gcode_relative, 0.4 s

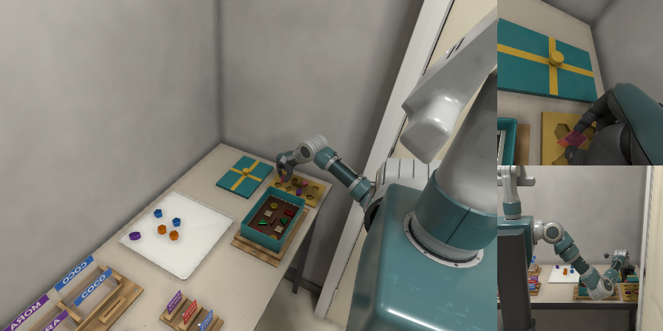R 374 -583 874, 0 0 -100, 82 -58 0, 7, tips 15 31 124, 15 62 126, 7 44 66, -10 42 58, -22 41 53. Base. Camera 170 287 1628, 29 -72 -63, -92 -40 4

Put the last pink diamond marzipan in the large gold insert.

G91 G1 X-16.7 Y-9.3 Z-25.0 A0.0 B-0.3 C-2.0 S0.0
